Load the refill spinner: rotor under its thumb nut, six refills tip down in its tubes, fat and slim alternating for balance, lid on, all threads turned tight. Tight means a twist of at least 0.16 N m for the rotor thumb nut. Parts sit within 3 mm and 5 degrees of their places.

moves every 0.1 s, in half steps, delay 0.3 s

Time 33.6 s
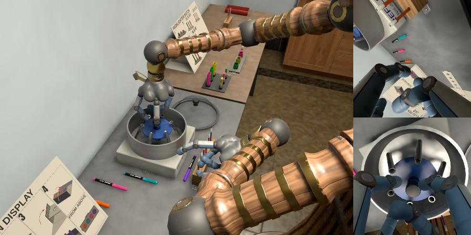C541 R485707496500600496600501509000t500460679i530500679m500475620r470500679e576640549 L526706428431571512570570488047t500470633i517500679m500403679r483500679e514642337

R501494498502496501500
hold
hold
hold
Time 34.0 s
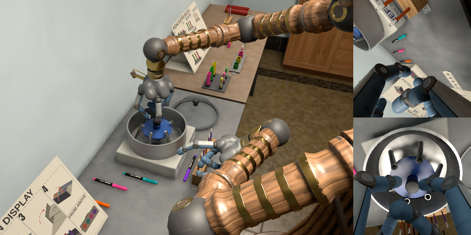C541 R485704496500600499598500519000t500460679i530500679m500475620r470500679e574637550 L526706428431571512570570488047t500469633i517500679m500403679r483500679e514642337

Rt500504501m500503507
hold
Rt500505501m500503507
Rt500507500m500503507
Rt500506499m500503507
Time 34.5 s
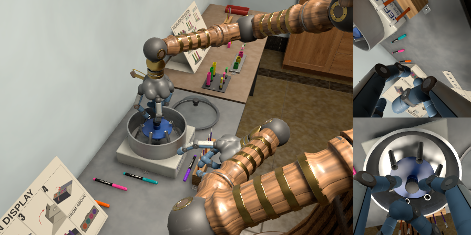C541 R484704496500600499598500519000t500461679i530500679m500475621r470500679e574637550 L526706428431571512570570488047t500469633i517500679m500403679r483500679e514642337

Rm500504507
Rm500504506
Rm500504507
Rm500504506
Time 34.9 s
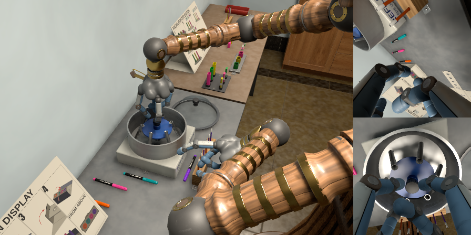C541 R484704496500600499598500519000t500469679i530500679m500479631r470500679e574637550 L526706428431571512570570488047t500470633i517500679m500403679r483500679e514642337

Rm500504506
Rm500504506
Rm500505506
R503500497t500501500i499500500m500534532r501500500
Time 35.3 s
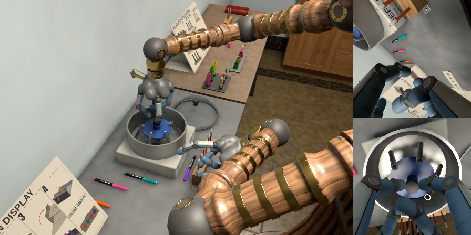C541 R484704496500600499598500519000t500470679i530500679m500483638r470500679e574637550 L526706428431571512570570488047t500469633i517500679m500403679r483500679e514642337

R503506497m500535531
R503514499m500531524
R501524498m500521512
R501530498m500512507
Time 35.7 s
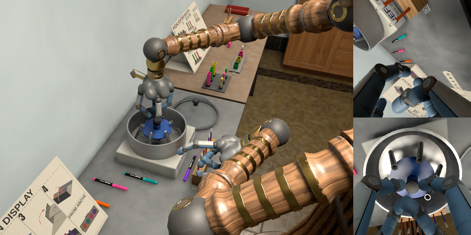C541 R485704496500600499598500519002t500470679i530500679m500492650r470500679e574637550 L526706428431571512570570488047t500469633i517500679m500403679r483500679e514642337

R501526496502500501500
R503518497
R503508497
hold
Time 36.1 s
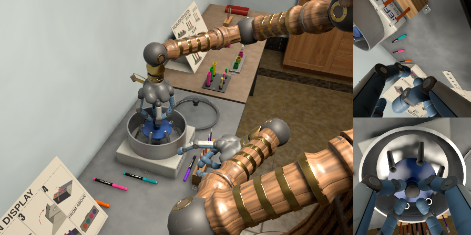C541 R484709496500600499598500519036t500471679i529500679m500526677r471500679e575639549 L526706428431571512570570488047t500470633i517500679m500403679r483500679e514642337

hold
Rt500503500i498500500m500497500r503500500
R501498498500502500500t500505500i495500500m500495500r505500500
Rt500505500m500494500r505500500
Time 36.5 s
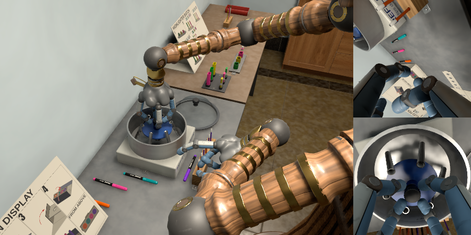C541 R485712496500600500598500519039t500471679i529500679m500529679r471500679e575640548 L526706428431571512570570488047t500469633i517500679m500403679r483500679e514642337

Rt500505500i495500500m500494500r505500500
Rt500505500i495500500m500494500r505500500
R503498499500504500500t500501500i499500500m500498499r501500500
R503500499500516500500t500505497i492500496m500491495r508500496
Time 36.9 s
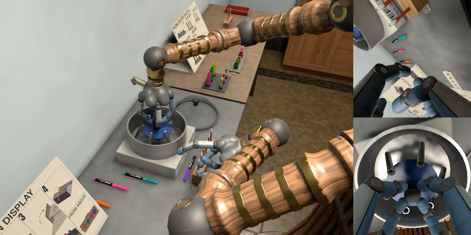C541 R484712496500600500598500518031t500475679i526500679m500525679r475500679e575640548 L526706428431571512570570488047t500469633i517500679m500403679r483500679e514642337

R503500497500532500500t500510494i485500492m500484491r515500492
R503500497502562501500t500514492i480501489m500479488r520500489
R503498497500590500500
R503498499500602500500m499481490r518499490
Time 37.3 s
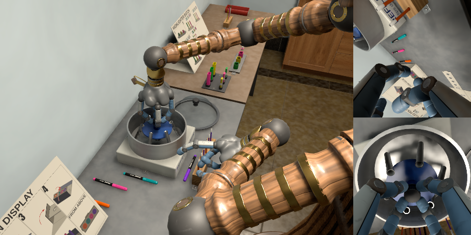C541 R484712496500600500599500513028t500476680i525499679m500524680r476500680e575641548 L526706428431571512570570488047t500470633i517500679m500403679r483500679e514642337

R503498499501604498500
R503496497503606499500i482502490
R503496497502606501500
R503496497502608501500e504540459
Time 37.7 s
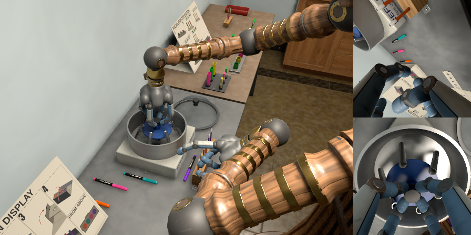C541 R484712496500600499589500454026t500477679i523499678m501523679r478501679e578650543 L525706428431571512570570488047t500469633i517500679m500403679r483500679e514642337

R503496497500608500500
R503498497500608500500
R503496497502608501500
R503496497503608499500
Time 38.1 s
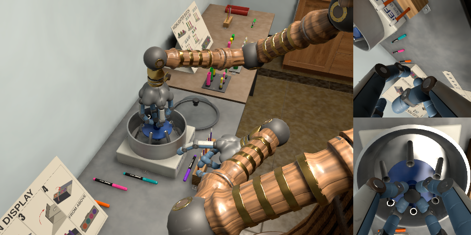C541 R484712496500600500528500404026t500477679i523499678m500523679r477500679e580660534 L525706428431571512570570488047t500469633i517500679m500403679r483500679e514642337

R503496497501610498500e496530452
R503496497500610500500
R503496497502608501500
R503496497502604501500
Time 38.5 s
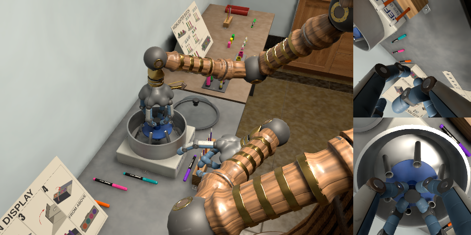C541 R484712496500600500448500415026t500477678i523499678m500523679r477500679e582669522 L526706428431571512570570488047t500470633i517500679m500403679r483500679e514642337

R501496496502600501500i482502490r518498489e494514464
R501496496500598500500e492506480
R501496496500596500500e492500493
R501496496500594500500e493496502
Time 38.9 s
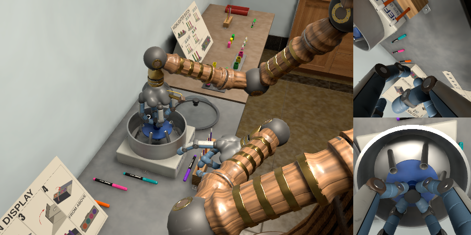C541 R485712496500600500402500480026t500477678i523499678m500523679r478501679e582676511 L526706428431571512570570488047t500469633i517500679m500403679r483500679e514642337

R501496496502594501500e494496504
R501496496502594501500e493496502
R501496496500594500500e493496502
R501496496500594500500e495496502
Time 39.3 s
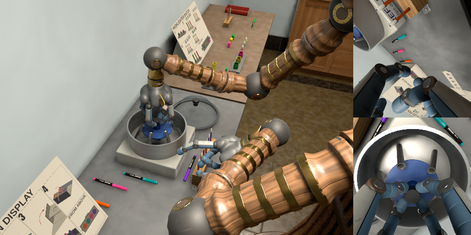C541 R485712496500600500414500551026t500477678i523500678m500523679r477500678e582677509 L526706428431571512570570488047t500469633i517500679m500403679r483500679e514642337

R503496497500594500500e495498502
R503496497500594500500e495498502
R501496498500594500500e495496502
R501496498500594500500e496496501
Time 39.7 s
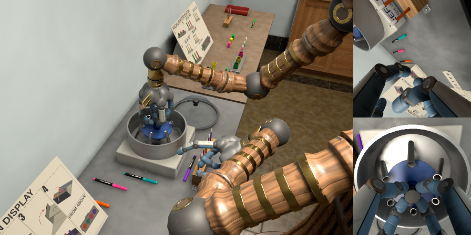C541 R485712496500600500469500595026t500477678i523500678m500523679r477500678e582677509 L526706428431571512570570488047t500470633i517500679m500403679r483500679e514642337

R503494497501586503500e497498501
R503494497502552501500
R503496499500516500500
Rm500480489r518498491
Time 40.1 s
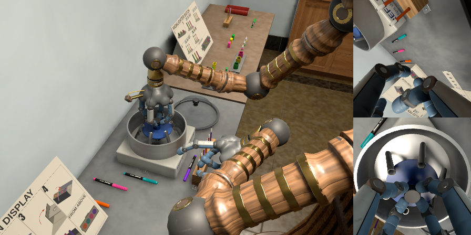C541 R485712496501600500540500592026t500477678i523500678m500523679r477500678e582677509 L526706428431571512570570488047t500469633i517500679m500403679r483500679e514642337

hold
hold
hold
R503494499
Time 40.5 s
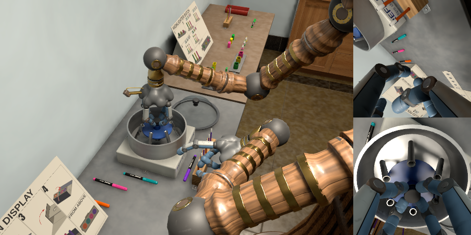C541 R485712496500600500559500581026t500477678i523500678m500523679r478500678e582677508 L526706428431571512570570488047t500469633i517500679m500403679r483500679e514642337

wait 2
Rt500509496i487501494m500486493r513499494
R503494499500498500500t500503499i496500498m500496498r504500498
R503494499500486500500t500499500i501500500m500501500r499500500
R501494498499468502500i501500500m500501500r499500500e495488520
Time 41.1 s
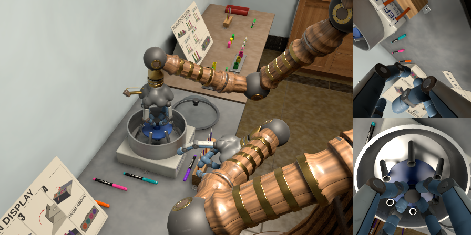C541 R485712496500600500559500581026t500477678i523500678m500523679r478500678e582677508 L526706428431571512570570488047t500469633i517500679m500403679r483500679e514642337

R501494498499438502500t500498499i502500499m500502499r498500499
R503496499500412500500t500498499m501502499r498500499e494476542
R503498499500400500500t500496500i503500500m500504500r497500500
R501498498500398500500r497500500e494468549
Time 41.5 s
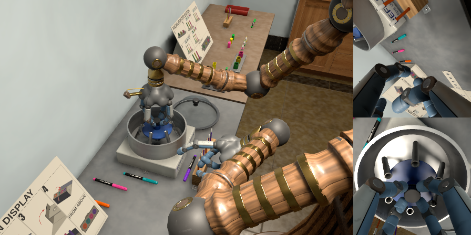C541 R484712496500600500543500590030t500475679i525500679m499525680r475499679e582676510 L526706428431571512570570488047t500470633i517500679m500403679r483500679e514642337

R503498497500398500500m500503500r497500500
R503498499500400500500i502500500e491464550
R503498497498400499500
R503496499498398499500e487458549
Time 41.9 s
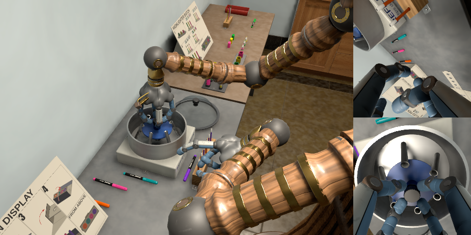C541 R484711496500600500470499595037t500472679i527500678m500528679r473500679e582671520 L526706428431571512570570488047t500470633i517500679m500403679r483500679e514642337

R501498498500398500500
R501498498500400500500
R501498496500398500500e485452542
R503496499500398500500
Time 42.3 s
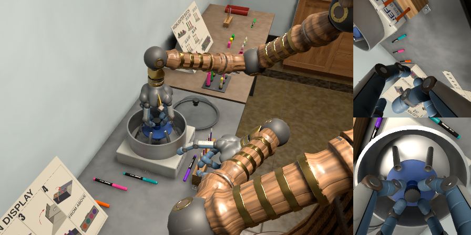C541 R485712496500600500412500547039t500471679i529500678m500529679r471500678e581663530 L526706428431571512570570488047t500469633i517500679m500403679r483500679e514642337

R502496501500400500500
R501496498498400499500e482450534
R501496496500398500500
R503498499500398500500
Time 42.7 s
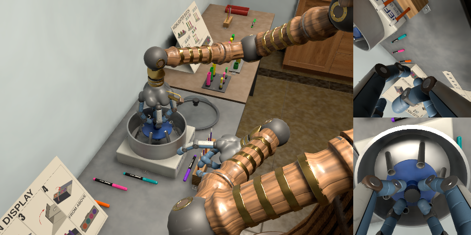C541 R485712496499600500404500471039t500471679i529500678m500529679r471500678e579653540 L526706428431571512570570488047t500470633i517500679m500403679r483500679e514642337

R503498499500398500500
R501496498500398500500e479450524
R501496496500398500500
R503496497500400500500
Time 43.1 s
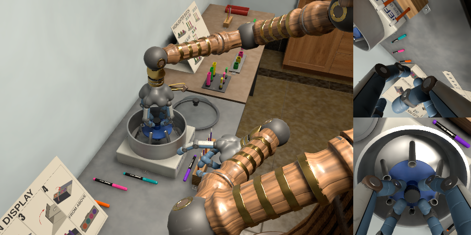C541 R485712496500600500452500412039t500471679i529500678m500529679r471500678e576643547 L526706428431571512570570488047t500470633i517500679m500403679r483500679e514642337

R503498499500400500500
R503498499500398500500e481454512
R503498499500400500500
R501496498500404500500
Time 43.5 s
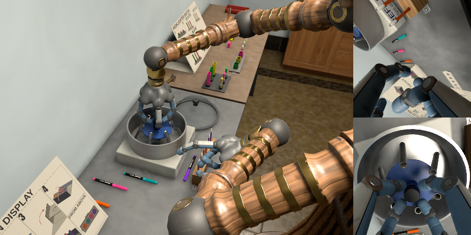C541 R485712496500600500527500404039t500471679i529500678m500529679r471500678e573633552 L526706428431571512570570488047t500469633i517500679m500403679r483500679e514642337

R501496496500404500500
R503498497500406500500e482464504
R503498499500436500500
R501496498500476500500
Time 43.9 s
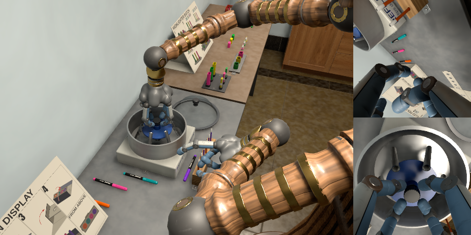C541 R484712496500600500586500449039t500471679i529500678m500529679r471500678e569624555 L526706428431571512570570488047t500470633i517500679m500403679r483500679e514642337

hold
R503498499
hold
R503498499500500500500
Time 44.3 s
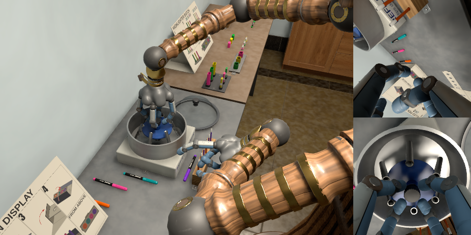C541 R484711496500600500599500484039t500471679i529500678m500529679r471500678e567618556 L526706428431571512570570488047t500470633i517500679m500403679r483500679e514642337

Rt500504500i497500500m500496500r503500500
Rt500505500i496500500m500495500r504500500
Rt500505500
R501498496500502500500t500505500i496500500m500495500r504500500
Rt500499500i496500500m500495500r504500500
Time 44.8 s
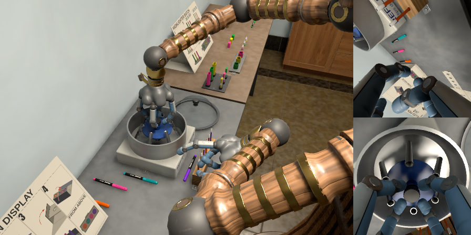C541 R485712496500600500599500484038t500472679i529500678m500529679r471500678e567618556 L526706428431571512570570488047t500469633i517500679m500403679r483500679e514642337

Rt500499500i496500501m500499500r504500501
R503498499500506500500t500503498i498500499m500497498r502500499
R503500499500520500500t500509496i491500495m500490494r509501495
R503500499500540500500t500514494i485501491m500483491r516501491
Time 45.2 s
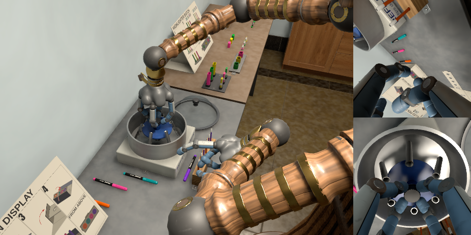C541 R484711496500600500599500483029t500476680i525500679m500524679r475500679e567618556 L526706428431571512570570488047t500470633i517500679m500403679r483500679e514642337

R501498498500568500500r516500491
R503498497500590500500t500513494i484502492m499482491r517499491e508532490
R503498497502598501500i483501491m499480490
R503498497502598501500t500513493m498481490r517498491
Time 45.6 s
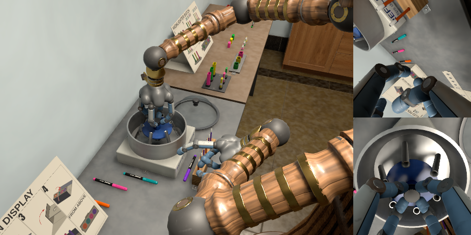C541 R484712496500600500595500468026t500477678i523499678m501523678r477501678e568620555 L526706428431571512570570488047t500470633i517500679m500403679r483500679e514642337

R503498497500598500500
R503498497500598500500e508540484
R501498498500598500500
R501496498500600500500i484502491
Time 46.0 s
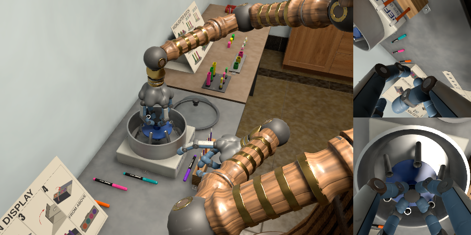C541 R484712496500600500551500414025t500478679i522499678m501523678r477501678e571628553 L526706428431571512570570488047t500469633i517500679m500403679r483500679e514642337

R503496497500602500500
R501498496500602500500e507542473
R501498498500602500500
R501496498500602500500
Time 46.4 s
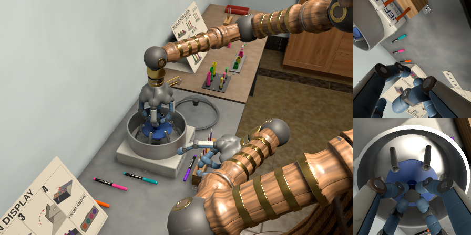C541 R485712496500600500478500403025t500478679i522499678m501523678r477501678e575638550 L526706428431571512570570488047t500470633i517500679m500403679r483500679e514642337

R501496498500604500500e506544466
R501498496502606501500
R503498499502606501500
R503496499500608500500e504544457
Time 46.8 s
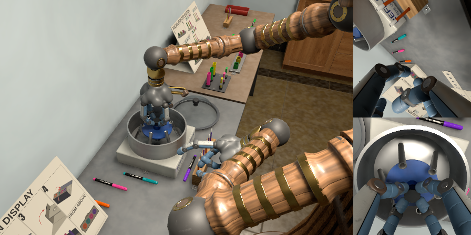C541 R485712496500600499415499447025t500478679i523500678m501523678r477500678e578649543 L526706428431571512570570488047t500470633i517500679m500403679r483500679e514642337

R501496498500608500500
R501496498500606500500
R503496499502608501500t500514493i484503492r516498491e499536453
R503496499502608501500
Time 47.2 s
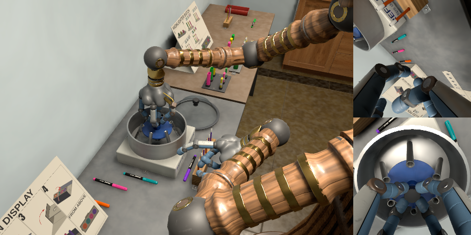C541 R485712496500600499403500525025t500478679i523500678m501523678r477501678e580659535 L526706428431571512570570488047t500469633i517500679m500403679r483500679e514642337

R501496498502606501500e498532453
R501496498500606500500
R503496499500608500500e496526452
R503496499502608501500
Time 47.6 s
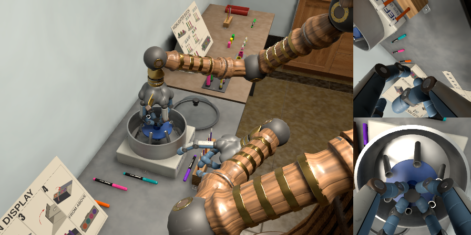C541 R484712496500600500452500588025t500478679i523500678m500523678r477500678e582668524 L526706428431571512570570488047t500470633i517500679m500403679r483500679e514642337

R503496497502586501500e495514466
R503496497502544501500
hold
hold
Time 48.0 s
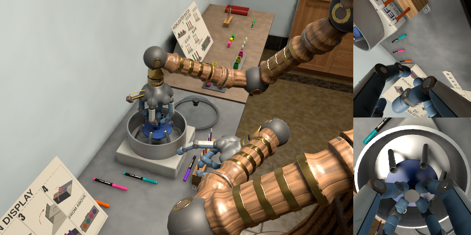C541 R484712496500600499532501595025t500478679i522500678m500522678r477500678e582675513 L526706428431571512570570488047t500470633i517500679m500403679r483500679e514642337

Rt500512494i488502494m498484492r513499494
R503496499500496500500t500504498i495501498m499494497r505499498
R503498499500484500500t500499500i501500500m500501500r499500500
R503500497501468498500t500499500i501500500
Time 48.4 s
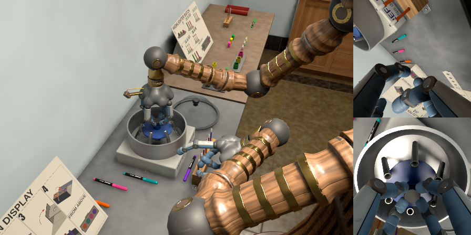C541 R484712496500600500550500587025t500478679i522500678m500523678r477500678e582676511 L526706428431571512570570488047t500469633i517500679m500403679r483500679e514642337

R503500497501436498500t500499500i502500500m501502500r499500500
R503498499500406500500t500498500i502500500m500502500r498500500e495474545
R503498499500394500500t500495500i504499500m500504500r495501500
R503498499500392500500i505499500m500504500r495501500e494464553
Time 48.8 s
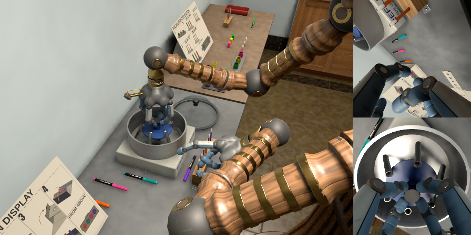C541 R484712496500600500538500592029t500476679i524500679m500524679r476499679e582675512 L526706428431571512570570488047t500470633i517500679m500403679r483500679e514642337

R501498498498392499500i503500500r497500500
R503498499498392499500e490458554
R503498499498392499500
R501496498500392500500
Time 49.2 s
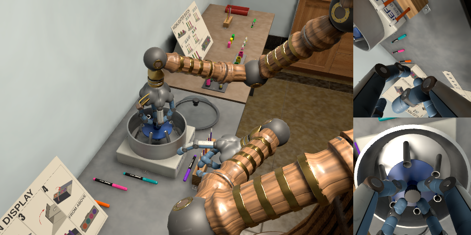C541 R485712496500600501464499593037t500472679i528500679m500528679r472500678e582669522 L526706428431571512570570488047t500470633i517500679m500403679r483500679e514642337

R501496498500392500500e486450546
R503496497498392499500
R503496499498394499500
R501498498498396499500e482448538
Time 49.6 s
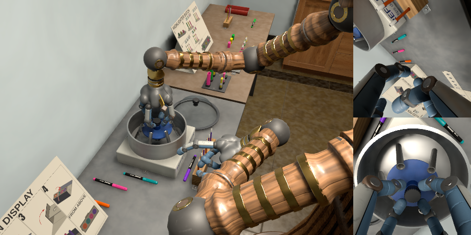C541 R485712496500600501407500536039t500471679i529500679m500529679r471500679e580661533 L526706428431571512570570488047t500469633i517500679m500403679r483500679e514642337

R501498498500396500500
R503496499500398500500
R503496497500398500500
R501498496498396499500e479450524
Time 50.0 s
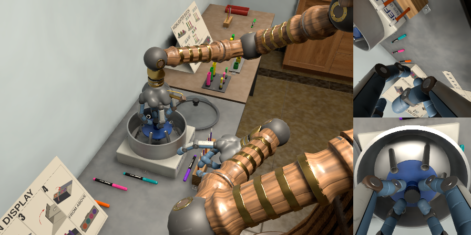C541 R485712496500600500410500457039t500471679i529500679m500529679r471500679e578650543 L526706428431571512570570488047t500470633i517500679m500403679r483500679e514642337

R501498496498398499500
R503496499500400500500
R503496499500402500500
R503496499500402500500e479456512
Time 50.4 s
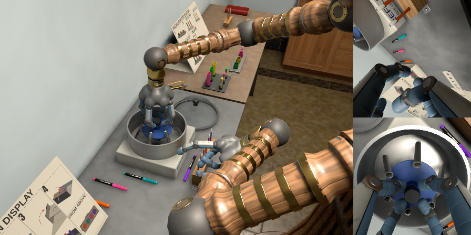C541 R485712496500600500467500406039t500471679i529500679m500529679r471500679e575639549 L526706428431571512570570488047t500470633i517500679m500403679r483500679e514642337

R501498498500402500500
R501498498500402500500
R503498497500402500500e482460509
R503496499500402500500
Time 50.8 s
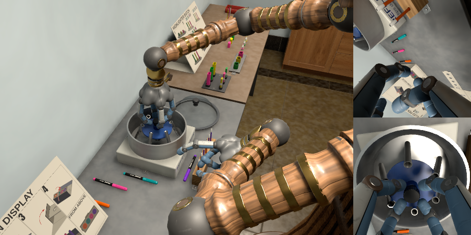C541 R485712496500600500541500409039t500471679i529500679m500529679r471500679e571629553 L526706428431571512570570488047t500469633i517500679m500403679r483500679e514642337

R501496498500406500500
R501498498498440499500
R503498499498478499500
hold
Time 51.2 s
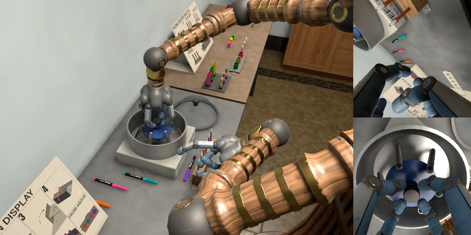C541 R485712496500600501592500462039t500471679i529500679m500529679r471500679e568620555 L526706428431571512570570488047t500470633i517500679m500403679r483500679e514642337

hold
hold
hold
R501498496
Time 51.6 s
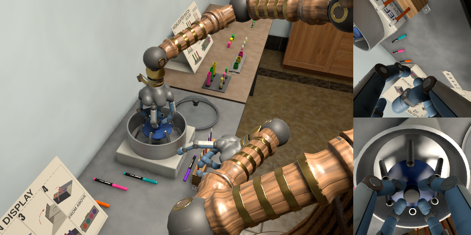C541 R485712496501600500599499488039t500471679i529500679m500529679r471500679e567618556 L526706428431571512570570488047t500470633i517500679m500403679r483500679e514642337

R501500496
hold
hold
hold
Rt500506499i495500500m500495500r504500500
